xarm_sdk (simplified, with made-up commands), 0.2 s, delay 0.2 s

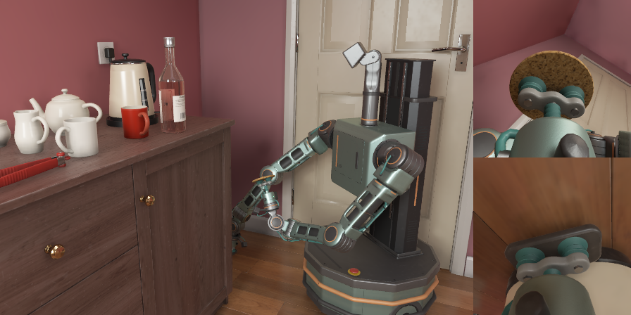R 479 -543 30, 17 -21 -96, 78 62 1, 0. L 421 -191 556, 12 -46 88, -55 71 45, 0. Camera 1047 1413 1133, -29 -92 -27, -95 30 -1
right.set_servo_cartesian([479.4, -543.0, 29.9, 179.5, 15.6, 128.5])
right.set_gripper_position(0)
left.set_servo_cartesian([420.9, -191.3, 555.7, 27.0, -9.8, 33.0])
left.set_gripper_position(0)

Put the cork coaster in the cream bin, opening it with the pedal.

right.set_servo_cartesian([469.3, -493.9, 15.5, 179.4, 16.8, 124.4])
left.set_servo_cartesian([426.8, -227.9, 555.1, 33.5, -10.2, 29.6])
